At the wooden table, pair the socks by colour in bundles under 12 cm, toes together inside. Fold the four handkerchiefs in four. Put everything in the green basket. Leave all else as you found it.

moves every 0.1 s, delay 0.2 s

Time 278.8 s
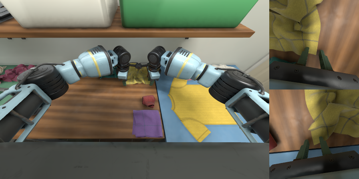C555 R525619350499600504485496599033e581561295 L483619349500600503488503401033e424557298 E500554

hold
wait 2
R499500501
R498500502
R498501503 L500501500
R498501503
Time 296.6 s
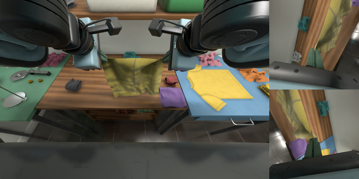C555 R527551320492578561507439579002e605531287 L471551321508578561506561421002e392531288 E500554

hold
hold
hold
hold
hold
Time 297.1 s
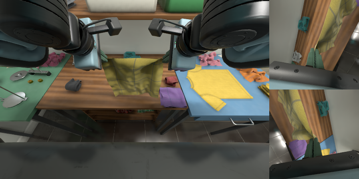C555 R527551320492578562507439579002e605531287 L471551321508578562506561421002e392531288 E500554

hold
hold
hold
hold
hold
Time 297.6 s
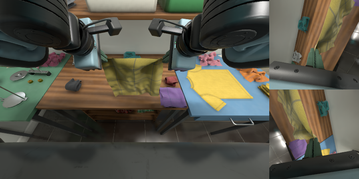C555 R527551320492578562507439579002e605531287 L471551321508578562506561421002e392531288 E500554

hold
hold
hold
hold
hold
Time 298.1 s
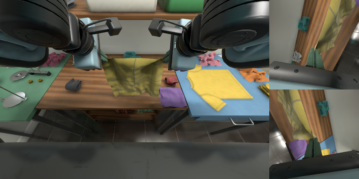C555 R527551320492578562507439579002e605531287 L471551321508578562506561421002e392531288 E500554

hold
R500500494497499500500 L499501493496501500500e496493497
R500501487493499500500e502492498 L499501486493501500500e496488496
R500502481489499500500e503486496 L499501481490501500500e496487497
R500503477486499500500e501490498 L499503478487502500500e497493498
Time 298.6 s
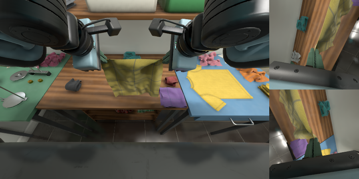C555 R527551318492581558506443582002e605529287 L471551318509581557506557418002e391528287 E500554

R500503477486498500500e500495499 L498503477486502500500e498497499
R500504479487498500500e500498501 L498504478486501500500e497493497
R500507482489499500500e504492497 L499507482488501500500e497490495
R500512484490499500500e503493496 L500512484490501500500e498498498
R500519486491499500500 L500519486492501500500e498507500
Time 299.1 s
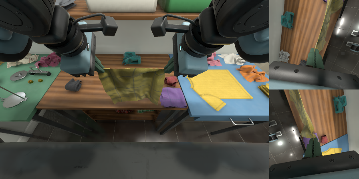C555 R527553306490593537504464593002e606525286 L470553306510593536503536407002e390524286 E500554

R500525489492499500500 L500526489493501500500
R500527493495500500500 L500527493494501500500
R500527495496500500500 L500526495496500500500
R500526496 L500526497497500500500
R501525499498500500500 L500525499498500500500
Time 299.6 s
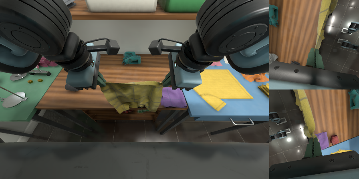C555 R527566300490596524503476597002e607531286 L470566301510596524502524403002e389530286 E500554

R500525500498500500500 L500525500498500500500
R500525500498499500500 L500525500
R500524500 L500525500499500500500
R501524500 L500524500
R501523501 L500522501
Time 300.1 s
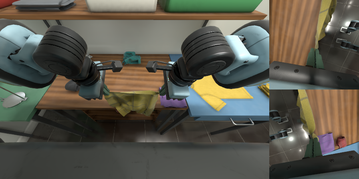C555 R527580300490597521502479598002e608539286 L470580300510597521502521402002e388539286 E500554

R500523502 L499523502e498509498
R500522507 L499523507e498510498
R500521512501500500500 L499522511501500500500e500517498
R500521515502500500500 L500521515502500500500e502518499
R501520518503501500500 L500519519503500500500
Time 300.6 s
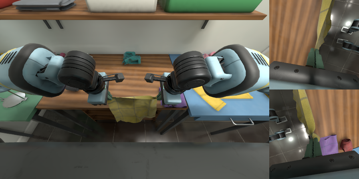C555 R527593303489597522502478598002e609546285 L470593303510597522502522402002e387546285 E500554

R500516519503501500500 L500516520503500500500
R500512520503500500500 L500512520503500500500
R500510521503500500500 L499509520503500500500
R501507522503500500500 L500507521503500500500
R501506523503500500500 L500506524503499500500
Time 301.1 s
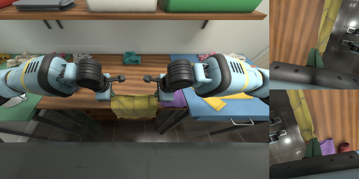C555 R527601314490596527503473596002e608551285 L470601314510596527502527404002e388551285 E500554

R501506524503500500500 L499505525503499500500
R500504525503501500500 L499504525503500500500
R500503526504501500500 L500503526504500500500
R500501526504500499500 L500501526504499500500e506497504
R501500525504500500500 L500500525504499500500
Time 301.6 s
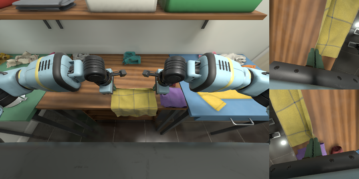C555 R527603327490594532504468595002e606552286 L470603328510594532503532405002e391553286 E500554

R501499526504501500500 L500499525504500500500
R500500525504501500500 L499500524504500500500
R500498525504500500500 L499499525504500500500
R501498524504500500500 L500499525504500500500
R501498525504501500500 L500498525504499500500
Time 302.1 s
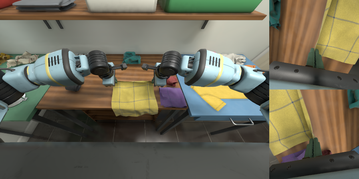C555 R527604341490592539504461592002e602553288 L470604342510592539503539408002e394552288 E500554

R500499525503501500500 L500498525503499500500
R500499525503500500500 L499498525503500500500
R500499524504500499500 L499498524503500500500
R501499522 L500499522503499500500e507497504
R501499519502500500500 L500499519503499500500
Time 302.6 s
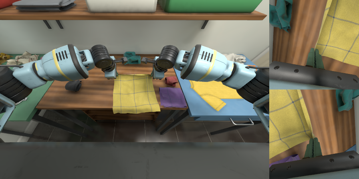C555 R527603355491589544505456590002e598553290 L470603355510589544504544410002e398553291 E500554

R500499514502500500500 L500499514502500500500
R500500509 L499499510
R500500505501501500500 L499500505501500500500
Re501497500
hold
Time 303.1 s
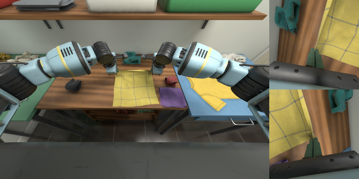C555 R527602362491588547505453588002e595553292 L470602362510588547504547412002e401552292 E500554

hold
hold
R501496497499500500500 L500496496499500500500
R501492493 L500492492
R501489488498499500500 L500488487498500500500
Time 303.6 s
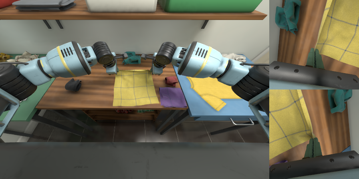C555 R527602361491588546505454589002e595552292 L470602361510588546504546411002e401551292 E500554

R500488485 L500487483
R501489482498500500500 L501489480498500500500
R501492480 L501492478
R501493479 L501493476
R501494478 L501495475e492495496
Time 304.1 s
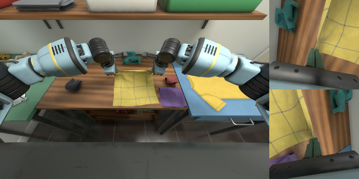C555 R527596353490589544505456590002e599549290 L471596352510589544504544410002e397549291 E500554

R502496477 L501496475
R502498477 L501498475
R501501477 L502501475
R501504478e509499495 L501504475
R501508477501500500500 L501508475501500501500
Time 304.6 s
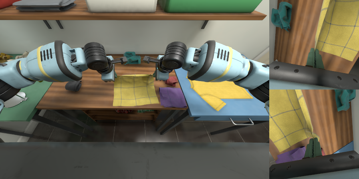C555 R528594341490589544505456590002e605549287 L471594338510589544504544410002e393548288 E500554

R501511478 L502511477
R502514479501500499500 L502513478501499500500
R502514481502500499500 L501514480502499500500
R501515482502500500500 L501516480502500500500
R501516483502500500500 L501517482502500500500
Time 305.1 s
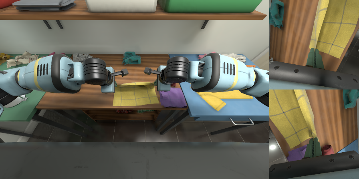C555 R529600329491588546505454589002e608552284 L472600326509588546505546411002e390553286 E500554

R501518484503501500500 L501518484503500500500e499509497
R501520486503501500500 L501519485503500500500
R501519488503500500500 L501518487503500500500
R501517491503500500500 L501517490503500500500
R501513494 L501514493502500500500
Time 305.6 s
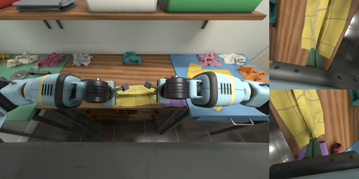C555 R529610320491586551505449586002e610559281 L472610317509586551505551414002e390559284 E500554

R501509495501500500500 L501510496
R500505498 L500505498
hold
R500500500
L500500500501500500500
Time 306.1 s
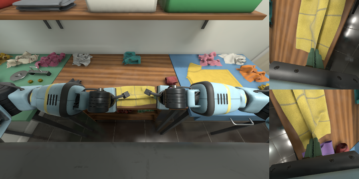C555 R529615319491584553506448585002e610562280 L473615315509585552505552415002e390562284 E500554

hold
hold
R500502498501500500500 L500502498
R500505496502500500500 L500504495501499500500
R500506495502500499500 L500505494502499500500
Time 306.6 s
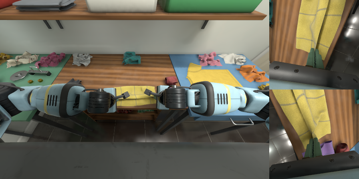C555 R529615318491584553506447585002e611562280 L473615314509584553505553415002e390563283 E500554

R500505495502501499500 L499506494
R499505494502501500500 L499506494501500501500
R500505495 L499505495502500501500
R500503497501500500500 L500502497
hold
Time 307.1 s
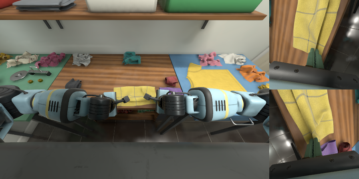C555 R529618315492583556506444583002e610565279 L473618311508583556505555417002e391565283 E500554

hold
hold
R501499502500500500514e500495502 L500500501500500500514
R501498503 L500499502
R500498504 L500498503
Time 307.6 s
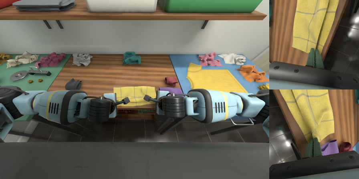C555 R529618315492582556506444583007e610565279 L473618311508582556505556417009e391566283 E500554

R500499503 L499498504
L500498503
L500499501
hold
hold
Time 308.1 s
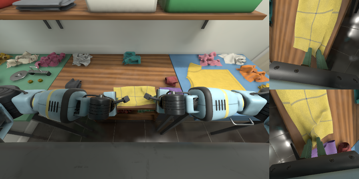C555 R529617317492582556506444583016e610564279 L472617312508582556505556417016e391565283 E500554

hold
R500499494 L500499494
R500498487 L500498487e500499500
R500495484 L500495483e500498501
R500492483 L500491484
R500486486 L500487486
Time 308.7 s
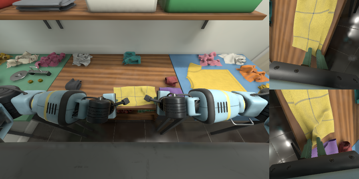C555 R529616312492582556506444583016e611564279 L472616308508582556505556417016e391565283 E500554

R500481491 L501482490
R500483495 L501482494
R500487498 L500486498
R500493499 L500493499
hold
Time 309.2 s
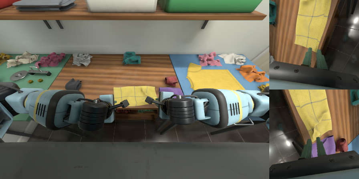C555 R529608307492582556506444583016e611562280 L472608303508582556505556417016e391562284 E500554

L500500500
R500500500
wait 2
R498499501498502501500 L498499501
R496497502497504503504 L496498501
R494496504496507504500 L494497501
R493497504494509505503 L492497502
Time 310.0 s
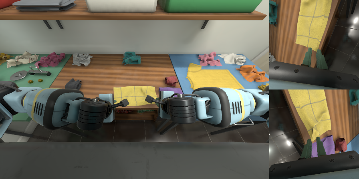C555 R529607307492583555509446583017e610561281 L472607303508582556505556417016e390561284 E500554

R492497505493511505500 L491496503
R491496505493511505503 L490495503
R491497506494512506500 L490495503
R491498506494512506500e490500506 L489496504
R492498505494512505500 L489496504
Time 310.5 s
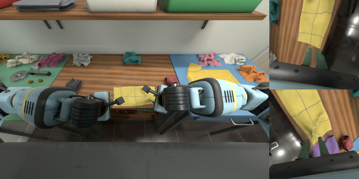C555 R525605310493588547529457585026e605563284 L467605304508582556505556417016e385559281 E500554

R491497505494512505505 L489496504
R491499505493512505500 L489496504
R491499506494512504503 L490496504
R491500506494512504500 L489496505
R490500506494512504503 L488496505
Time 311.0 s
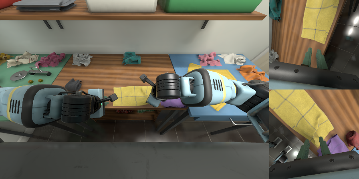C555 R520604313494593537552471580034e598564287 L461603307508582556505556417016e379556276 E500554

R490500506494512503500 L488496505
R491500505495512503503 L488496505
R491500505495513503500 L488496505
R491500506494513502504 L489497505e489491491
R490501506494513501500 L488497506
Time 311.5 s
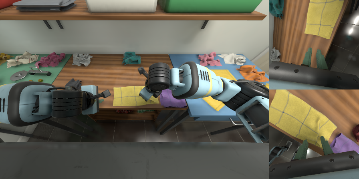C555 R515604316496596528571484568040e591566290 L455600309508582556505556417016e373553271 E500554

R489501506494514502504 L486497507
R489501507494516502500e483500506 L486496507
R488503507493516501503e482498506 L485496507
R487503508493516501500e482492507 L485496508
R487504508494517501504e484491507 L484496509
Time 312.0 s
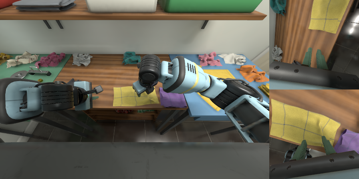C555 R509604320499599516588493547051e581566293 L448598313508582556505556417016e367549264 E500554

R488505507494516501500 L485497508
R489506506494515501504 L485497508
R490506505495514501500 L486497508500500499500
R492507504496511501503 L488498508
R494509503497507500500 L490498508
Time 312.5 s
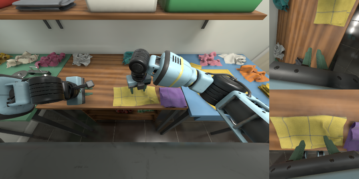C555 R502607323500600504598499519059e573565295 L439596317508582556505556417016e362546257 E500554

R496510502498504500500 L491499507
R499514501 L493500505
R500519500500501500500 L495500504
R500518500
R500513501 L499500502
